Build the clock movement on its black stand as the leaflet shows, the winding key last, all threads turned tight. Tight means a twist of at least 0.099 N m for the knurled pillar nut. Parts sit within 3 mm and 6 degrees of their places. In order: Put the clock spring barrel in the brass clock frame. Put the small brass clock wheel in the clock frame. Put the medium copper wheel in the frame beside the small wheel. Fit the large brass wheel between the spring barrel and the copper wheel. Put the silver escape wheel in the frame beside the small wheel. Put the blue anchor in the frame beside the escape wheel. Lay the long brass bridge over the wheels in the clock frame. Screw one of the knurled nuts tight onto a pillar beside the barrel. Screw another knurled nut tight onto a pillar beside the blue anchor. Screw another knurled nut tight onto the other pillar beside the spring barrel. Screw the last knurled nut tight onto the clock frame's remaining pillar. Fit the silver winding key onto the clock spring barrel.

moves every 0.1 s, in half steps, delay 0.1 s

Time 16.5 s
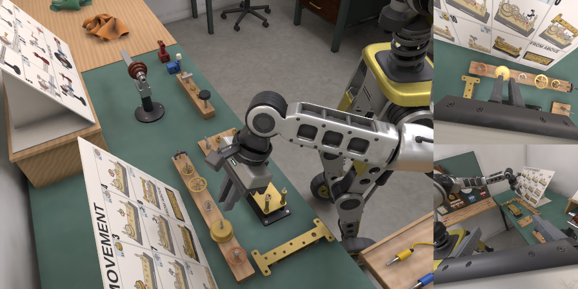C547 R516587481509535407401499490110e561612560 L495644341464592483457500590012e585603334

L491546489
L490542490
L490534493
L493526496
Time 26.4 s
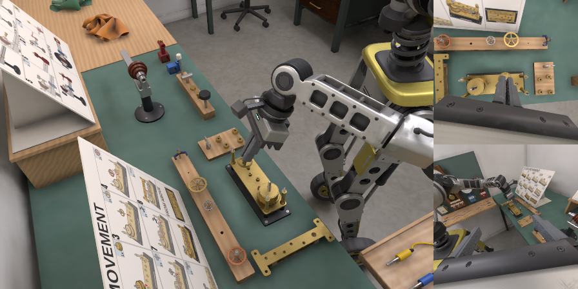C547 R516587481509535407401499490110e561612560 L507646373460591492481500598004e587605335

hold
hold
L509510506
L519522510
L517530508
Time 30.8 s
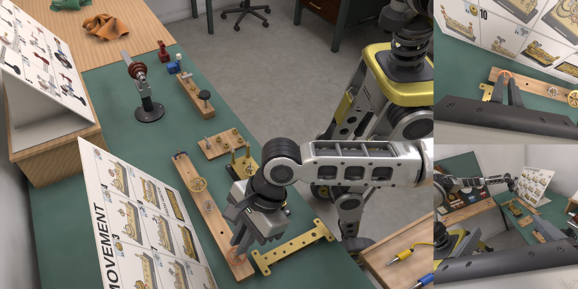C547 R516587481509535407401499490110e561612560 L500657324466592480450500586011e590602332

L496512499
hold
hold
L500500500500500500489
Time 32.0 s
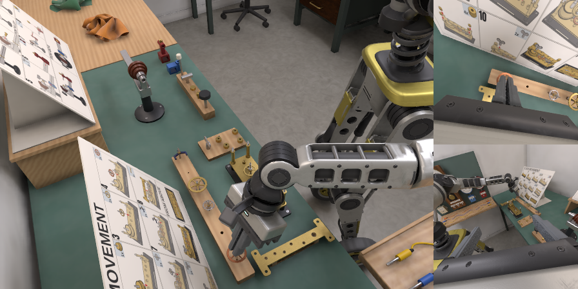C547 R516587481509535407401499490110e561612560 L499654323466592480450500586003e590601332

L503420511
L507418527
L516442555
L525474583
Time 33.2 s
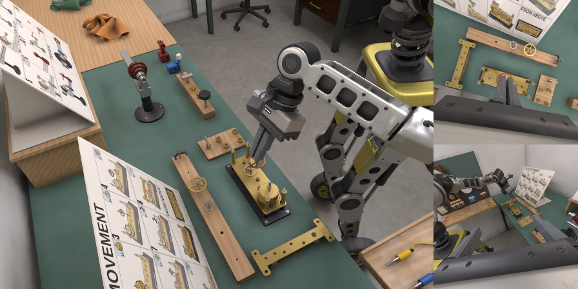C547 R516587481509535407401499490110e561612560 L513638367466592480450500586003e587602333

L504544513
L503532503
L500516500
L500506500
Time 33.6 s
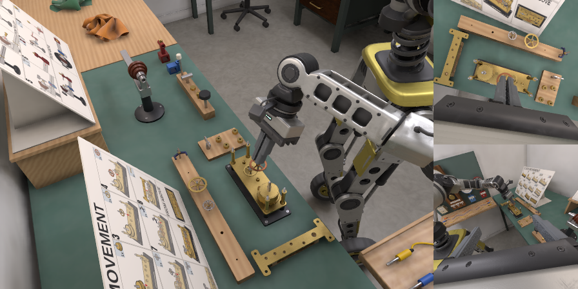C547 R516587481509535407401499490110e561612560 L514646370466592480450500586003e587606335

hold
hold
hold
L500510500
L501522501
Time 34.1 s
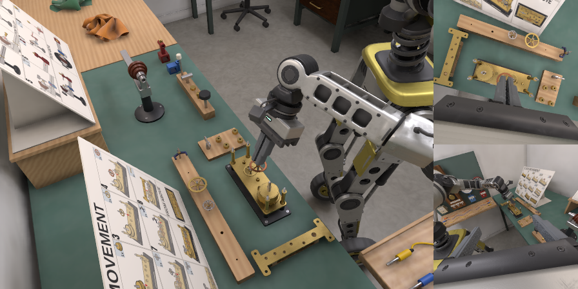C547 R516587481509535407401499490110e561612560 L514647370466592480450500586003e587606335

L501526501
L501522499
L500518500
L499514499
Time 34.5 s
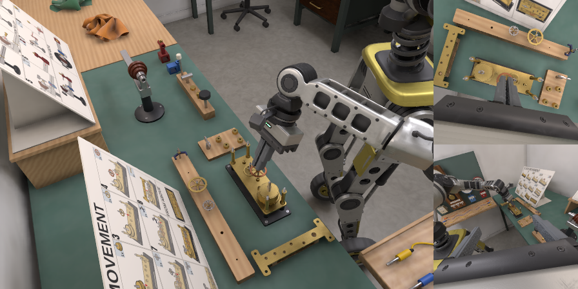C547 R516587481509535407401499490110e561612560 L514652370466592480450500586003e588608335

L500512500
L500512500
hold
hold
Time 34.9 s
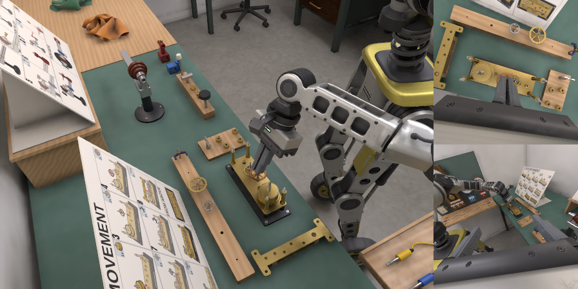C547 R516587481509535407401499490110e561612560 L514655370466592480450500586004e588608335

hold
L501502501500500500510
L500502500500500500507
L500500500
hold
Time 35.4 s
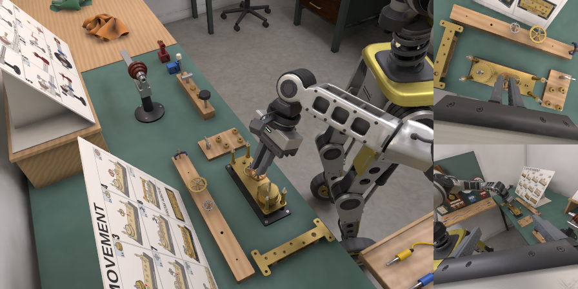C547 R516587481509535407401499490110e561612560 L514655370466592480450500586011e588608335

L500492500
L500480500
L497466500
L492454500
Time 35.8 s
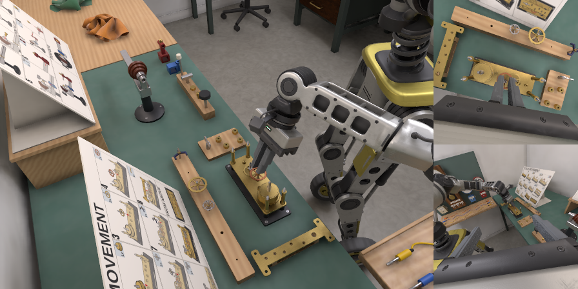C547 R516587481509535407401499490110e561612560 L514652370466592480450500586011e588607335

L467460496500506500500
L433480494500516500500
L411494494501522499500
L404500493500522500500
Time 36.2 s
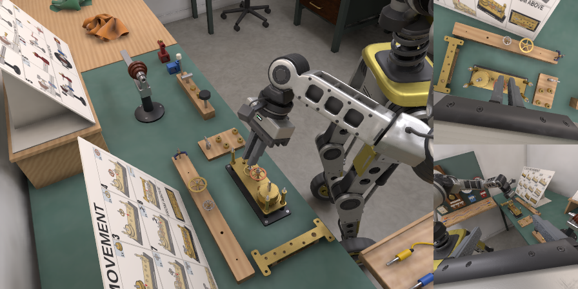C547 R516587481509535407401499490110e561612560 L504645369465592483456500590011e580608339

L408502491499522501500
L418508493499522501500
L438514495500516503500
L466522498
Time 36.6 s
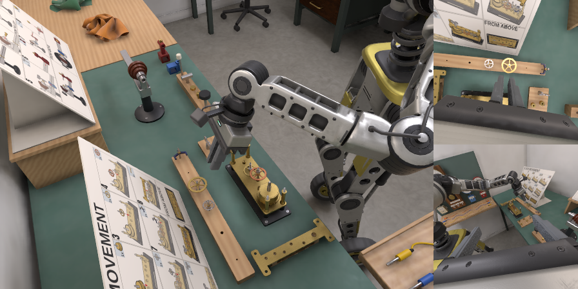C547 R516587481509535407401499490110e561612560 L485646368463592489471500596011e570609345

L487520499
hold
L500502500500500500500
hold
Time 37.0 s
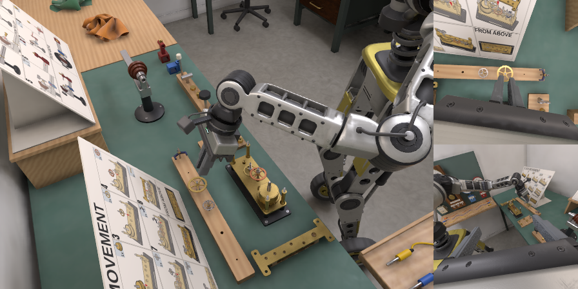C547 R516587481509535407401499490110e561612560 L482649368462592489473500596011e569610346

hold
hold
L494516497
L487532496
L487538496
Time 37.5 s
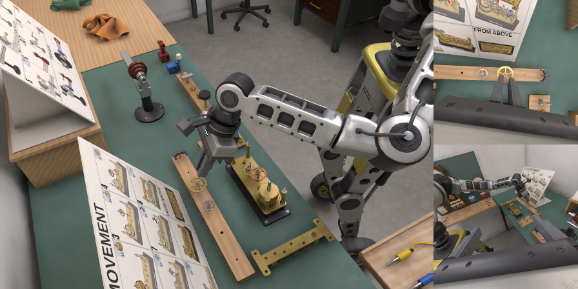C547 R516587481509535407401499490110e561612560 L481653367462592489473500596011e569611347

L487534496
L489528497
L491522497
L496514499
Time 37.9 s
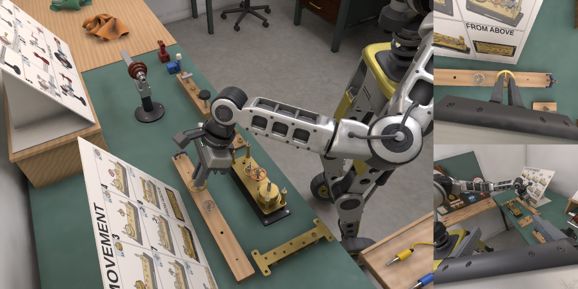C547 R516587481509535407401499490110e561612560 L479658367462592489473500596011e568613349

hold
hold
hold
L499500499500500500489
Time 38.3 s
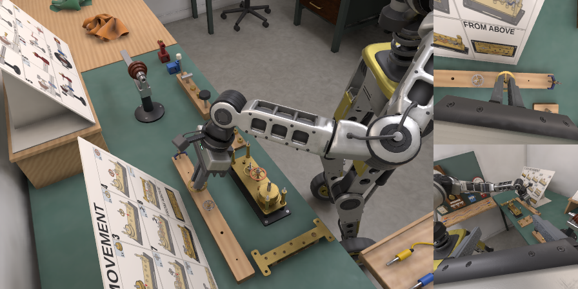C547 R516587481509535407401499490110e561612560 L478660366462592489473500596011e568613349

hold
L500502500
hold
L500498500
L500486500
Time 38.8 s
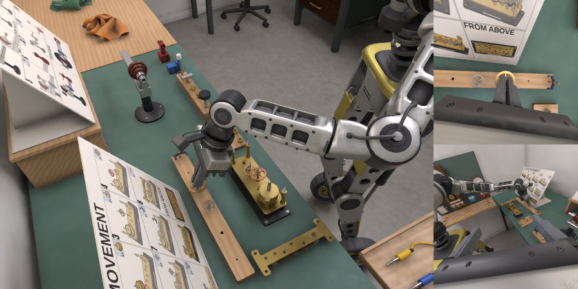C547 R516587481509535407401499490110e561612560 L478659366462592489473500596004e568613349

L500470500
L500450500
L503432500
L516418498
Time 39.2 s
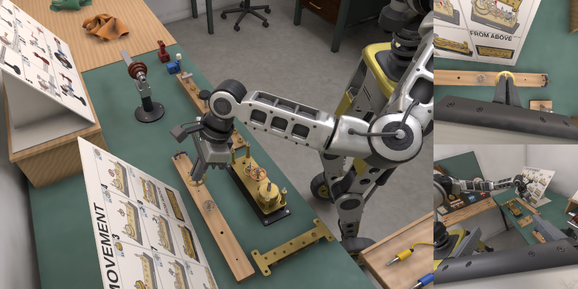C547 R516587481509535407401499490110e561612560 L479649366462592489473500596004e567610348

L535418495
L565446491
L589478489
L602496487
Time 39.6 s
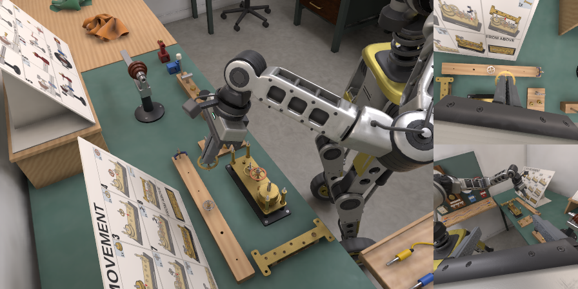C547 R516587481509535407401499490110e561612560 L492637365461592489473500596004e576605339

L600502486
L583518489
L561532492
L531536497
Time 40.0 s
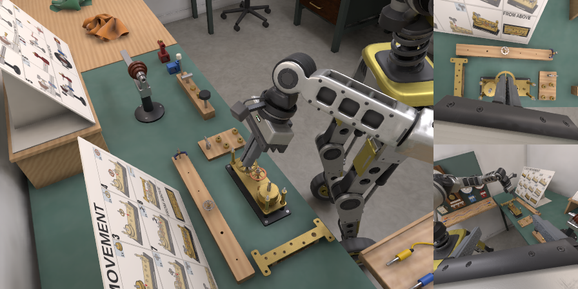C547 R516587481509535407401499490110e561612560 L510640362462592489473500596004e592598331

L511532500
L503520500
hold
hold
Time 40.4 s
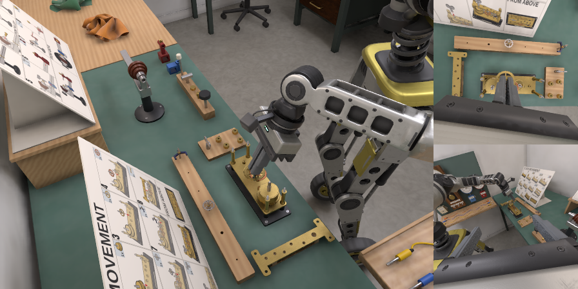C547 R516587481509535407401499490110e561612560 L511645362462592489473500596004e594598330

hold
hold
L507510504
L517522508
L517530508
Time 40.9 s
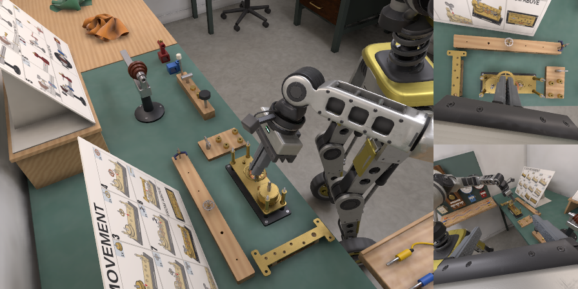C547 R516587481509535407401499490110e561612560 L512646363462592489473500596004e594598330

L510532504
L504528501
L501520501
L501516501
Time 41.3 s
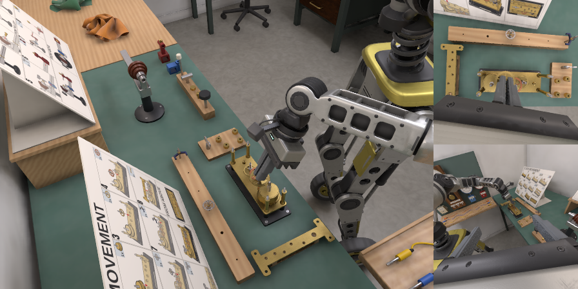C547 R516587481509535407401499490110e561612560 L514653364462592489473500596004e596599330

L500514500
hold
hold
hold
L500500500500500500510
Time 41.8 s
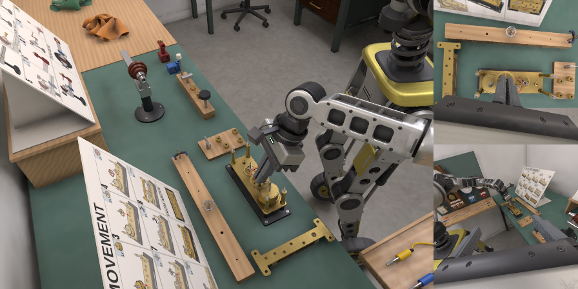C547 R516587481509535407401499490110e561612560 L514654364462592489473500596004e596600330

L500500500500500500507
hold
hold
L500492500
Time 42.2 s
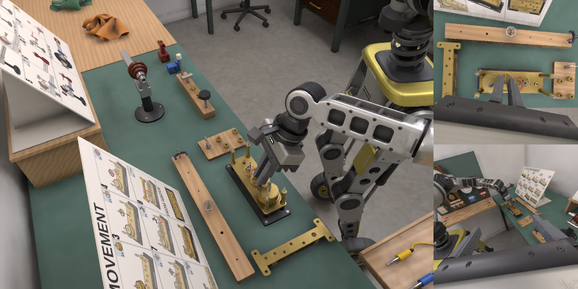C547 R516587481509535407401499490110e561612560 L514655364462592489473500596011e596600330

L500478500
L496464499500498500500
L491456497500494500500
L480464495500486500500
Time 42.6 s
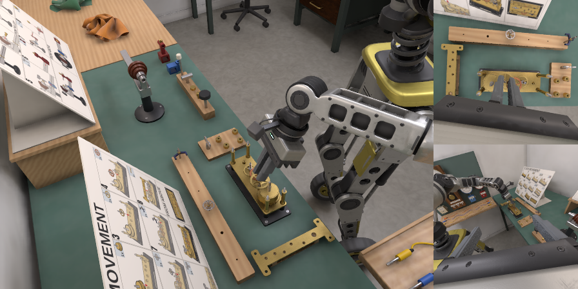C547 R516587481509535407401499490110e561612560 L514649363462592489472500596011e595598330

L465482491500474500500
L455494489500466500500
L453500488500464500500
L453500488500464500500
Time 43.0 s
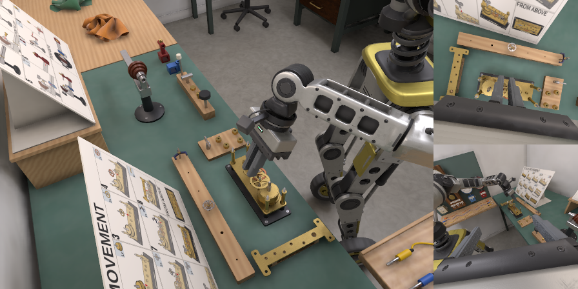C547 R516587481509535407401499490110e561612560 L506645362465592482453500588011e585605335

L452500486499464501500
L452500486499462501500
L453500488499462499500
L459504491499466499500
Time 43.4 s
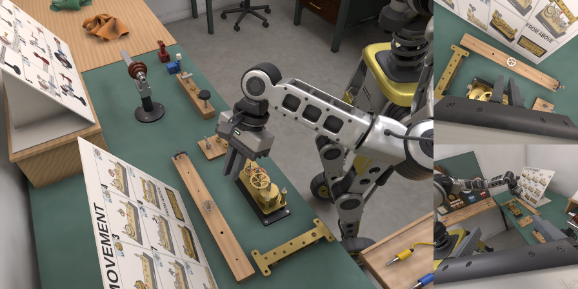C547 R516587481509535407401499490110e561612560 L497645359470592474433500574011e576609341

L466510492499470501500
L474518495500478503500
L484526496
L491522497500498500500
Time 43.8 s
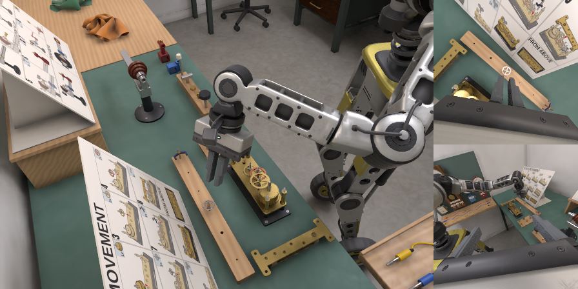C547 R516587481509535407401499490110e561612560 L489647357477592468418500557011e567611348

L497512500
L500502500
hold
hold
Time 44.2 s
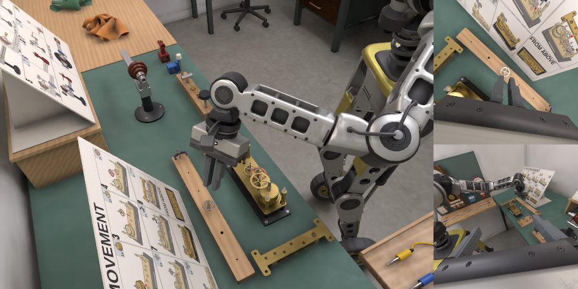C547 R516587481509535407401499490110e561612560 L488650357478592467417500556011e567612349

hold
L497516494
L494532489
L493538487
L493534487
